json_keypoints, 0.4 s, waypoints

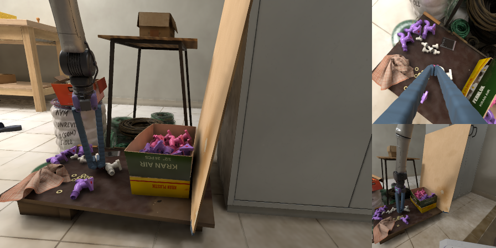R 746 -471 146, 18 -12 -98, -31 -95 6, 0. Camera -67 -225 560, 71 -65 -29, -67 -74 4
{"arm": {"points": [723.5, -456.4, 263.1, 748.7, -461.1, 145.4, 742.6, -480.1, 146.6]}}

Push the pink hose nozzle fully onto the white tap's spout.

{"arm": {"points": [709.0, -452.6, 270.6, 732.6, -456.6, 152.5, 726.3, -475.6, 153.6]}}
